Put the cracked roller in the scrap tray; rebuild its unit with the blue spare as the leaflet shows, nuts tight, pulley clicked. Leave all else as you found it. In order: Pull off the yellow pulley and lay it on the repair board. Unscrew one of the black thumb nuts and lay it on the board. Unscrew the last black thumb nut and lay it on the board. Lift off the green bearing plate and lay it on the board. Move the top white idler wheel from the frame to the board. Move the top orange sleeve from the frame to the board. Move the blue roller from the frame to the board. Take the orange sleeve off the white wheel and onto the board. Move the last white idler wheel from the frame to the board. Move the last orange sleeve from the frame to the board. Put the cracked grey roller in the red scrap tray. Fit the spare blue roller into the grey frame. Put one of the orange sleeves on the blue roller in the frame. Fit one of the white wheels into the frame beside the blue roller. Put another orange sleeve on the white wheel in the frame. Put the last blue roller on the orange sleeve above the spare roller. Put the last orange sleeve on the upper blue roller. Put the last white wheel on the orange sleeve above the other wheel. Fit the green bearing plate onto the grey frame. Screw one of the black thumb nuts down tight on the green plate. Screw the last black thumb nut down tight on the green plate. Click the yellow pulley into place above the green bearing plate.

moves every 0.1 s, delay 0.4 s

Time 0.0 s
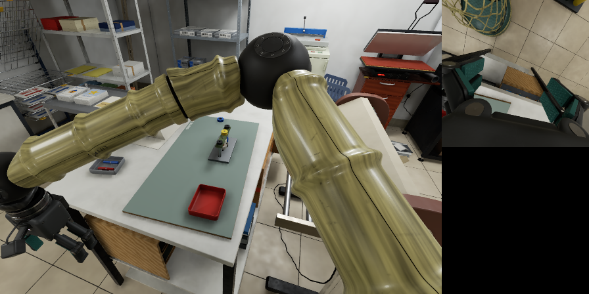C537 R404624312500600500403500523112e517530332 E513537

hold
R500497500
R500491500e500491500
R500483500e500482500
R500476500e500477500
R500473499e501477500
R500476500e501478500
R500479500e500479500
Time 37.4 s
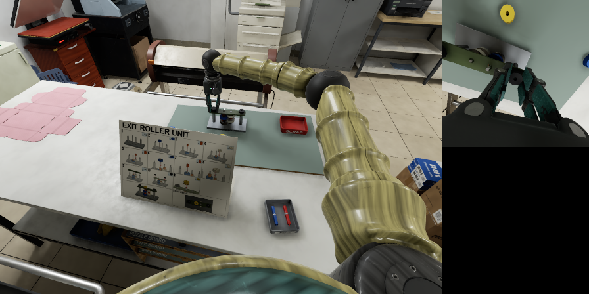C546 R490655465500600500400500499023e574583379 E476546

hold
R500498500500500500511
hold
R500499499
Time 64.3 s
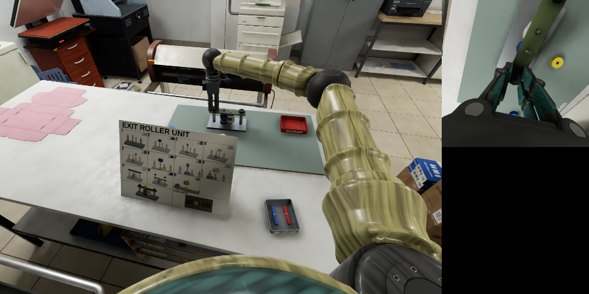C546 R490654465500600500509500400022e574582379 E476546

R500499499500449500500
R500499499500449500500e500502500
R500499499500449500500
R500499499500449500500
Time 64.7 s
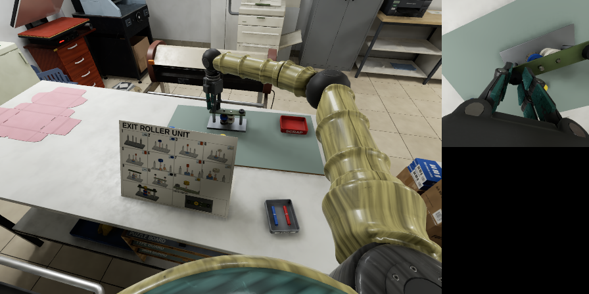C546 R490654465500600500576500435022e574582379 E476546

R500499499500449500500
R500499499500449500500
R500499499500449500500e502503499
R501499499500449500500
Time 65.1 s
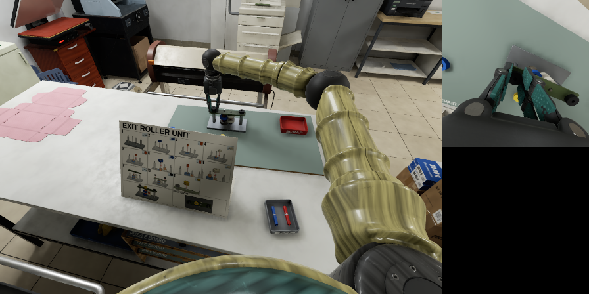C546 R490654465500600500600500507022e574583379 E476546

R501499499500449500500
R501499499500449500500
R501499499500449500500
R501499499500449500500e499502501
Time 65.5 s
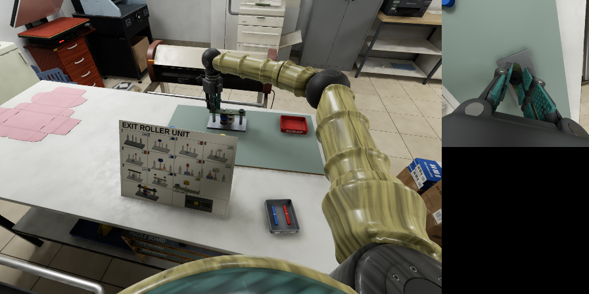C546 R490653465500600500566500575022e574582379 E476546

R501499499500449500500
R501499500500449500500
R501499500500449499500
R501499500500449499500e501502499
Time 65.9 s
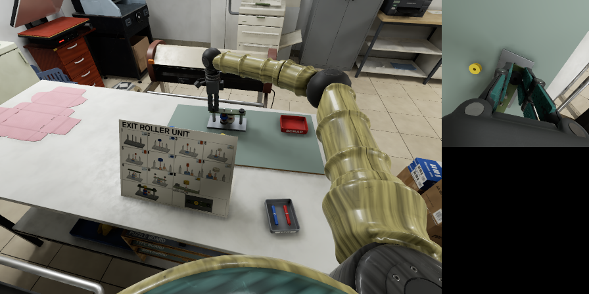C546 R490653465500600500494500600022e574582379 E476546

R501499500500449500500
R501499500500449500500
R500499500500449500500
R500499500501449500500
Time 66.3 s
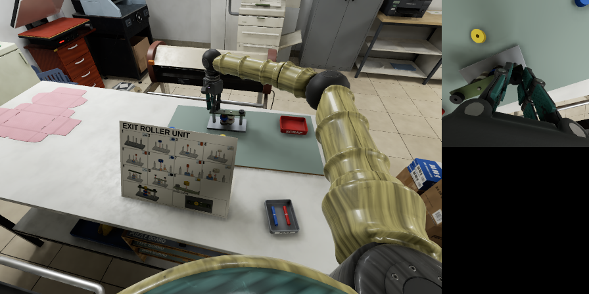C546 R490654465500600500426500567022e574583379 E476546

R500499500501453500500
R500498500500471500500
R500497500500489499500
hold
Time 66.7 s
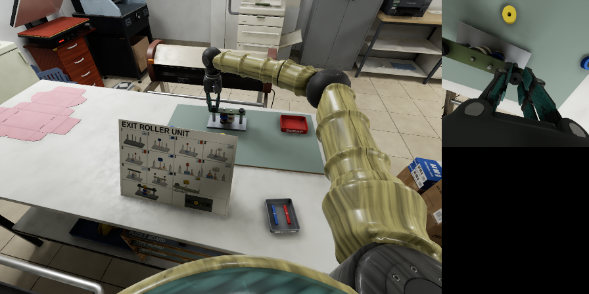C546 R490652465500600500400500496022e574582380 E476546

R500498499
hold
hold
R500493500
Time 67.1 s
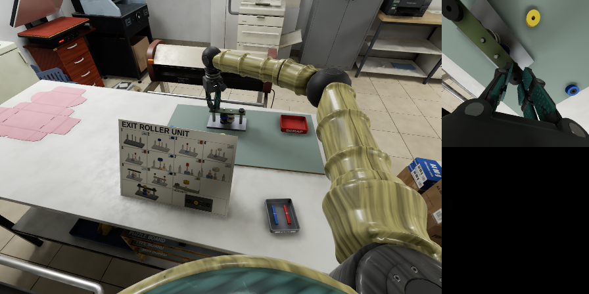C546 R490652465500600500408500460022e574581379 E476546

R499486499500503500500
R494483497500516500500
R487486494500529500500
R478492491500536500500
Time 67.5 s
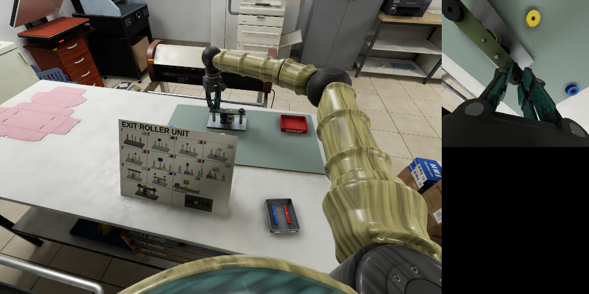C546 R490651465500600500408500461022e574581379 E476546

R473497488500539500500
R472500488500540500500
R474502489500540500500
R477506490500540500500
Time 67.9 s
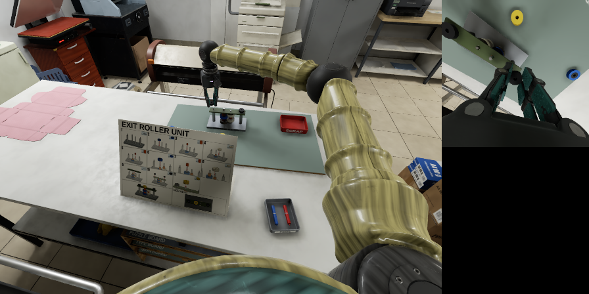C546 R487645464500600500401500490022e573578380 E476546

R481511491500540500500
R487517494500540500500
R492522496500540501500
R496526498500540501500e499525499
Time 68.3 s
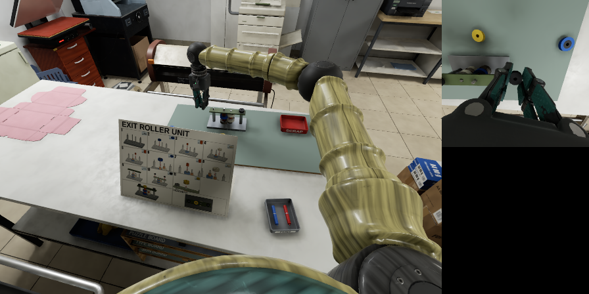C546 R475646459500600500413500548022e567576381 E476546

R499529499500540500500e500527498
R500531500500539500500
R499530499501536500500
R499525499501524500500
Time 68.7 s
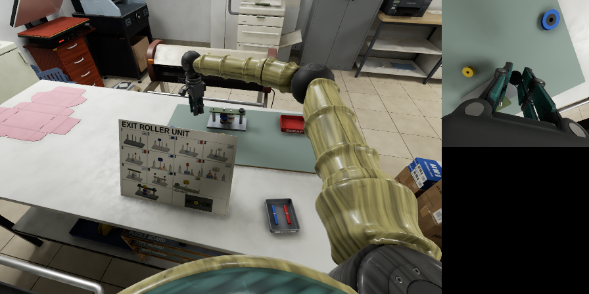C546 R470654457500600500456500590022e562579382 E476546

R500521499500511500500
R500516500500504500500
R500512499
R500506499
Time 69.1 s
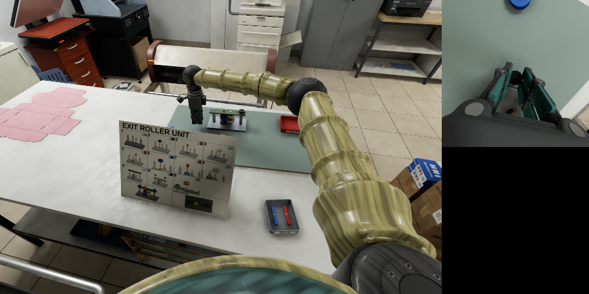C546 R470669457500600500510500599022e561589381 E476546

hold
hold
hold
R499500499500500500519
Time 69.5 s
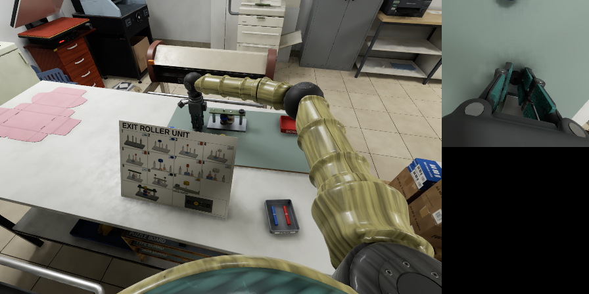C546 R470675457500600500516500599022e560593381 E476546

hold
hold
hold
R500498500
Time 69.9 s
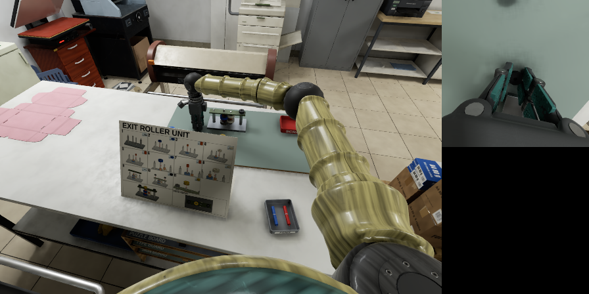C546 R470675457500600500516500599022e560593381 E476546

R500492500
R500484500500503500500
R501474499500515500500
R504467499500528500500
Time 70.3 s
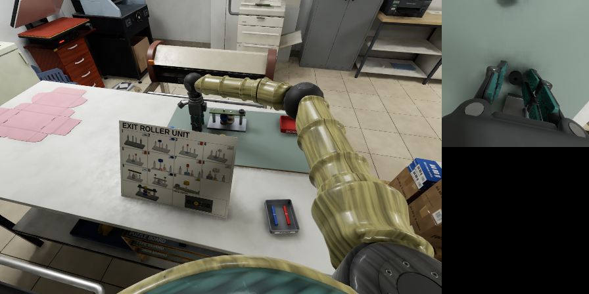C546 R470675457500600500516500599041e560593381 E476546

R509466501500536500500e513487499
R513470501500539500500e514489499
R517474501500539500500e517490498
R522477501500539500500
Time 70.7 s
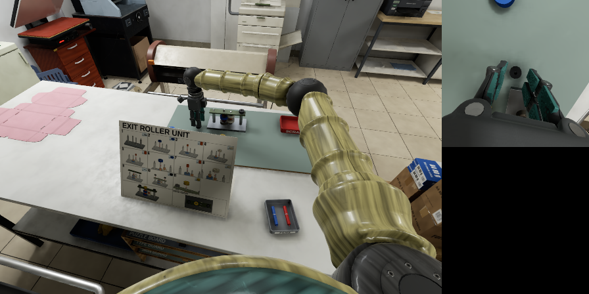C546 R470667457500600500531500595041e561590381 E476546

R527482501499539500500
R530485501499539500500
R534490502500539499500
R538493502500539499500
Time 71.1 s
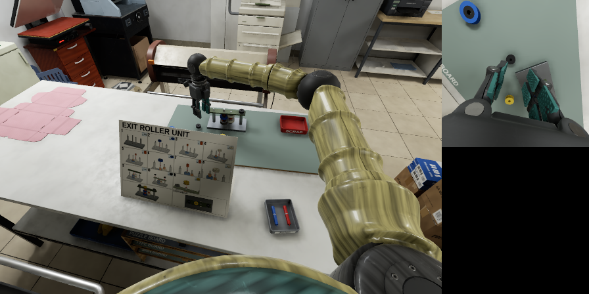C546 R477654457500600500579500562041e568583381 E476546

R540496502500539500500e529500492
R543498502500540500500
R544500502499539500500
R543499503499539500500
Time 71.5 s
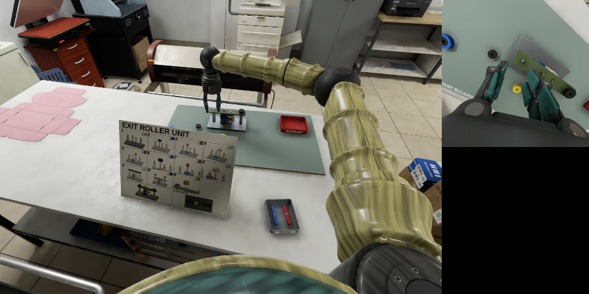C546 R491648458500600500600500507041e579580378 E476546

R540499502500537500500
R536499502500532500500
R526502501500523500500e516502493
R515504500500514499500e508505496
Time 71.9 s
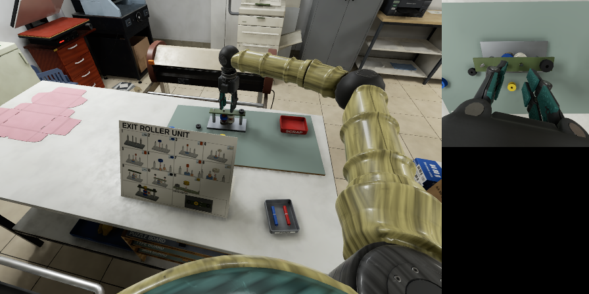C546 R510648459500600500586500449041e592579374 E476546

R505504500500506499500
R500502500
hold
R500499499500500500500
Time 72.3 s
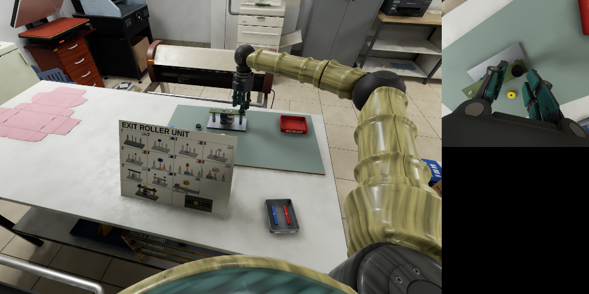C546 R524648460499600500557500418041e602578369 E476546

hold
hold
R499505500
R499511499
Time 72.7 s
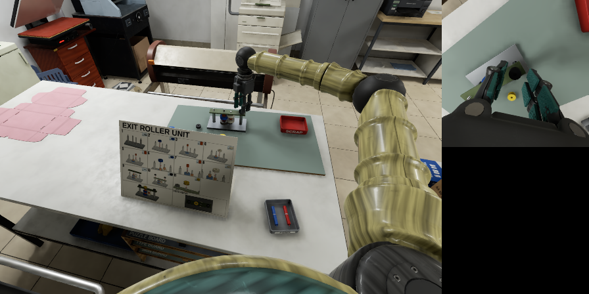C546 R525650459500600500555500416041e603580369 E476546

R499512499
R499508500
R500503500
hold
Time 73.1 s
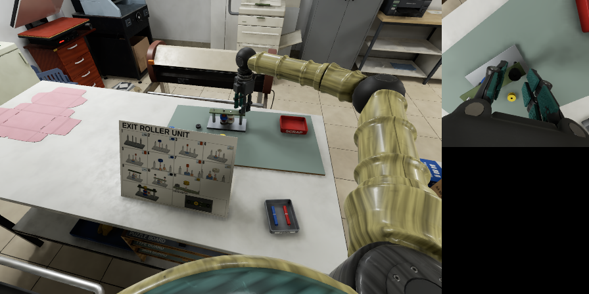C546 R525651460500600500555500416041e603580369 E476546

R499499499
hold
R499500499500500500460
hold
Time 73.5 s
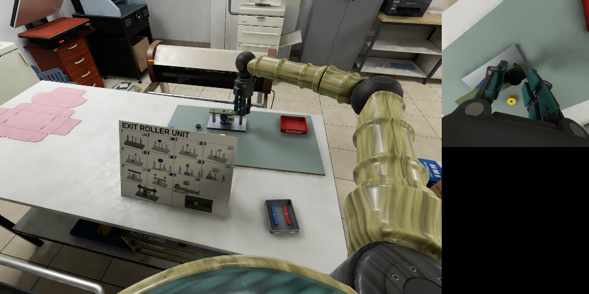C546 R525655460500600500555500416041e603582369 E476546

hold
hold
R500499499500496500500
R500499499500479500500
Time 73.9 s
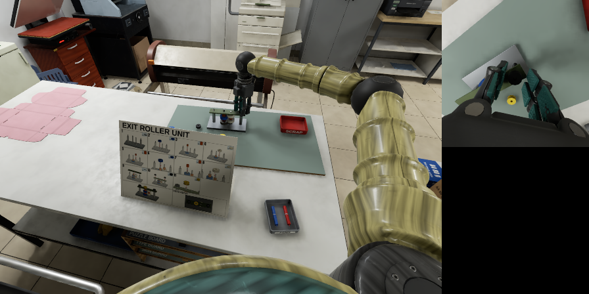C546 R525655460500600500555500416035e603582369 E476546

R500499499500461500500
R500499499500452500500
R500499499500450500500e499502501
R500499499500450500500
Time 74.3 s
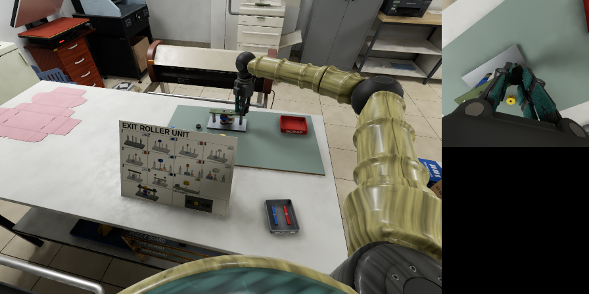C546 R525655460500600500560500420022e603582369 E476546

R500499499500450500500
R500499499500451500500
R500499499500451500500e500502500
R500499499500450500500
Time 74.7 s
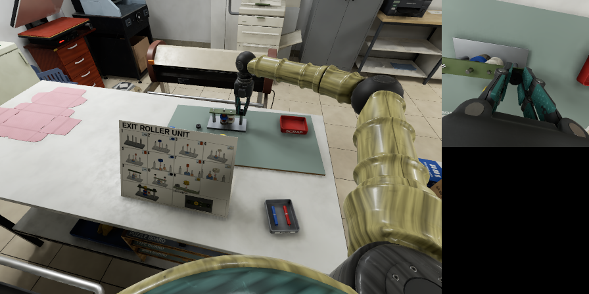C546 R525654460500600500598500479022e603581369 E476546

R500498499500450500500
R500498499500451500500
R500498499500451500500e500502500
R500498499500450500500
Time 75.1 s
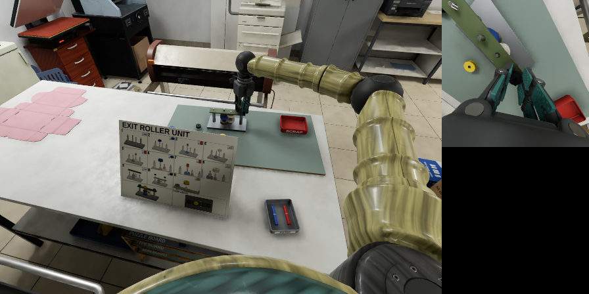C546 R525654460500600500586500552022e603581369 E476546

R500498499500450500500
R500498499500451500500
R500498499500451500500e500502500
R500498499500450500500
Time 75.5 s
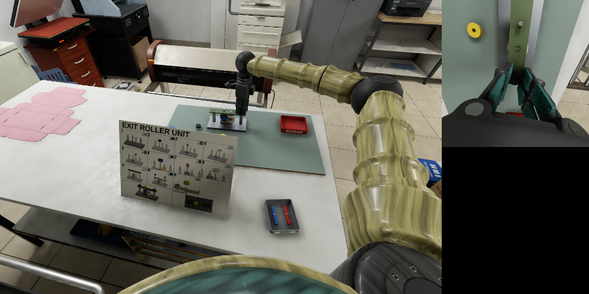C546 R525654460500600500527500596022e603582369 E476546

R500498499500450500500
R500498499500450500500
R500498499500451500500e501501500
R500498499500451500500
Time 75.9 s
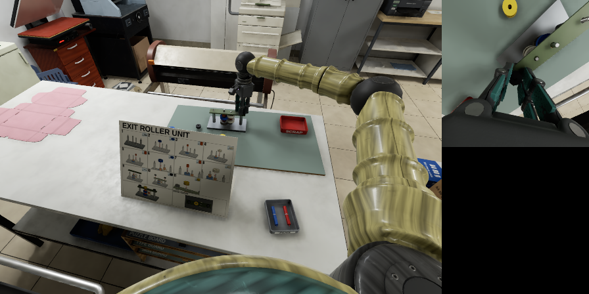C546 R525655459500600500454500589022e603583369 E476546

R500498499500450500500
R500498499500450500500
R500498499500454500500
R500498499500472500500e501503499
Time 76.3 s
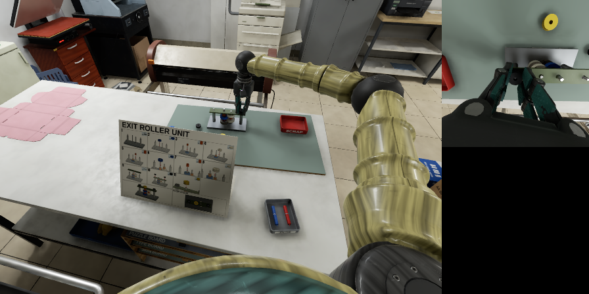C546 R525653460500600500406500533022e603580369 E476546

R500498499500490500500
hold
hold
R500498499500501500513
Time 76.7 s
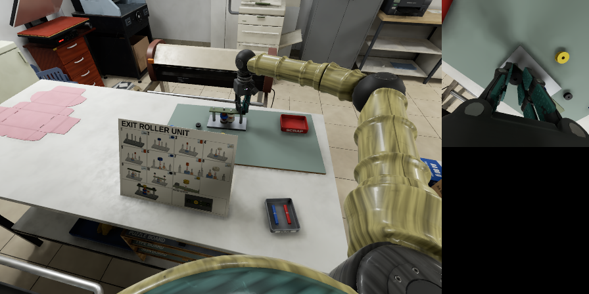C546 R525653459500600500406500465022e603580369 E476546

hold
hold
hold
R499500500500504500500
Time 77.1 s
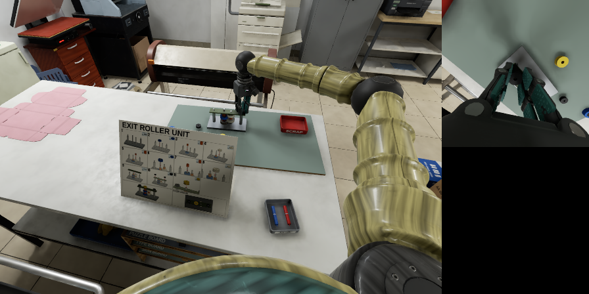C546 R525654459500600500408500461022e603582369 E476546

R499500500500522500500
R499499500500541500500
R499499499500550500500
R499499499500551500500e501501499
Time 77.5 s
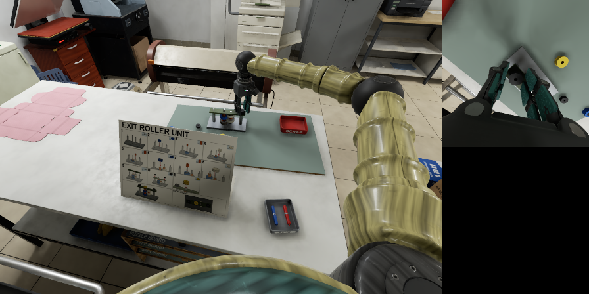C546 R525654459500600500407500462035e603582369 E476546

R500500499500551500500
R500500499500552500500
R499499500500552500500
R499499499500551500500e500502500
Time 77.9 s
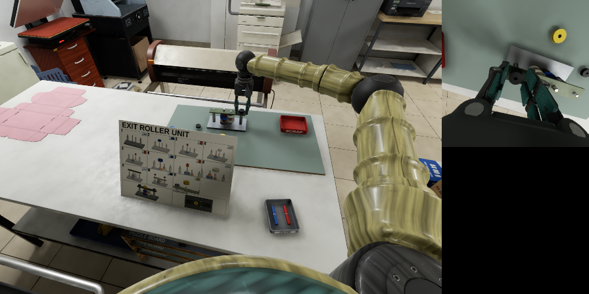C546 R525654460500600500403500522035e603581369 E476546

R499499499500551500500
R500500499500552500500
R500499500500552500500
R499500499500551500500e500502500
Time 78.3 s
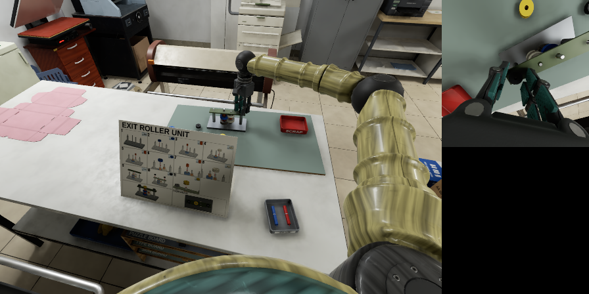C546 R525654460500600500447500585035e602581369 E476546

R499499499500551500500
R500500499500551500500
R499499500500552500500
R499499499500552499500e499503500
